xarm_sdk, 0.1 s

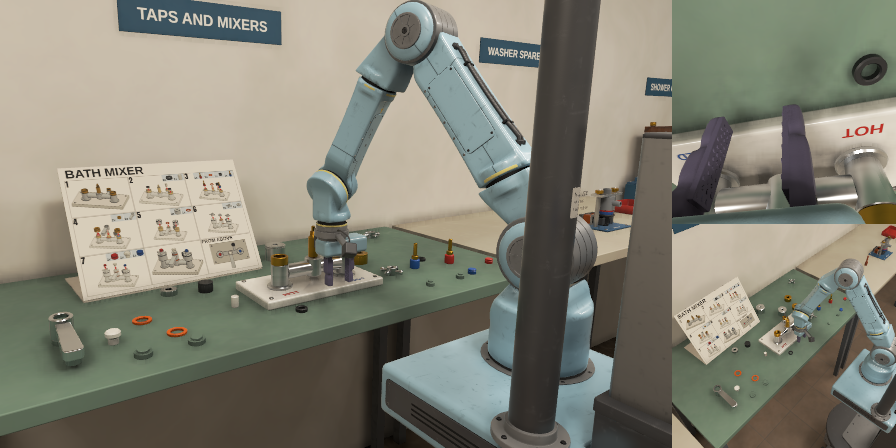R 470 109 56, 0 0 -100, 0 100 0, 39. Base. Camera -388 697 397, 80 -56 -21, -57 -82 1
arm.set_servo_cartesian([469.9, 109.4, 56.1, 179.9, 0.1, 179.9])
arm.set_gripper_position(460)
base.move(0.0, 0.0, 0.0)

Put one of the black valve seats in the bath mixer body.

arm.set_servo_cartesian([469.9, 109.5, 56.1, 179.9, 0.1, 179.9])
base.move(0.0, -0.2, 0.0)
